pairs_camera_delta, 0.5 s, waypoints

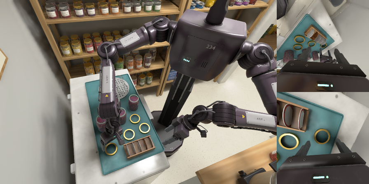R -154 293 782, -16 76 63, -72 35 -60, 88. L 136 215 675, -62 59 52, -31 42 -85, 80. Base. Camera 1729, 7 -64 -77

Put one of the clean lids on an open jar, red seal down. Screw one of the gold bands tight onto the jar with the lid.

R: position x=+0 y=+0 z=+0 | L: position x=-44 y=+40 z=+108 rotation rx=+22.3 ry=-28.7 rz=-22.3 grip=-4 | base forward=+0 left=+0 turn_left=+0.0
